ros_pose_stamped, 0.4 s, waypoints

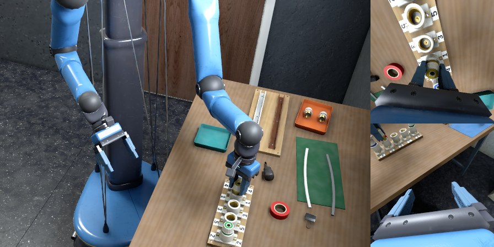R 362 -142 880, 71 28 -65, 40 -92 3, 94. L 575 181 875, 1 0 -100, -91 -41 0, 33. Base. Camera 1441 -435 1959, -70 33 -63, 37 93 8
right_pose: {position: {x: 0.3618, y: -0.1423, z: 0.8798}, orientation: {x: -0.887, y: -0.191, z: -0.414, w: 0.071}}
right_gripper: {position: 0.0940}
left_pose: {position: {x: 0.5748, y: 0.1813, z: 0.8749}, orientation: {x: -0.841, y: 0.542, z: -0.002, w: 0.002}}
left_gripper: {position: 0.0329}
base: {forward: 0.0000, left: 0.0000, turn_left: 0.000}

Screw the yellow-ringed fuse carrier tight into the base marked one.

right_pose: {position: {x: 0.3619, y: -0.1421, z: 0.8797}, orientation: {x: -0.887, y: -0.191, z: -0.414, w: 0.071}}
left_pose: {position: {x: 0.5741, y: 0.1816, z: 0.8744}, orientation: {x: -0.522, y: 0.853, z: -0.001, w: 0.000}}
left_gripper: {position: 0.0008}
base: {forward: 0.0000, left: 0.0001, turn_left: 0.000}
